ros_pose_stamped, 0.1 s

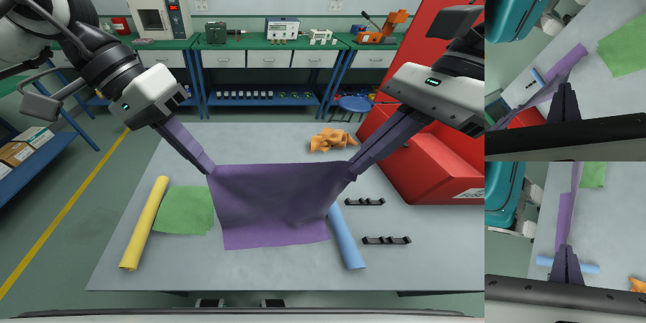R 351 -221 1062, -11 35 -93, 99 4 -11, 2. L 351 69 1061, -12 -50 -86, 43 76 -49, 2. Base. Head 0 48. Camera 149 0 1299, 67 0 -74, 0 -100 0
right_pose: {position: {x: 0.3507, y: -0.2211, z: 1.0619}, orientation: {x: -0.689, y: -0.701, z: -0.086, w: 0.164}}
right_gripper: {position: 0.0019}
left_pose: {position: {x: 0.3507, y: 0.0692, z: 1.0609}, orientation: {x: 0.228, y: 0.937, z: -0.264, w: 0.002}}
left_gripper: {position: 0.0018}
base: {forward: 0.0000, left: 0.0000, turn_left: 0.000}
head: {pan: -0.002, tilt: 0.839}

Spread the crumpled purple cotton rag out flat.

right_pose: {position: {x: 0.3796, y: -0.2212, z: 1.0369}, orientation: {x: -0.689, y: -0.701, z: -0.088, w: 0.161}}
right_gripper: {position: 0.0005}
left_pose: {position: {x: 0.3786, y: 0.0691, z: 1.0359}, orientation: {x: 0.205, y: 0.943, z: -0.261, w: -0.001}}
left_gripper: {position: 0.0000}
base: {forward: -0.0001, left: 0.0000, turn_left: 0.000}
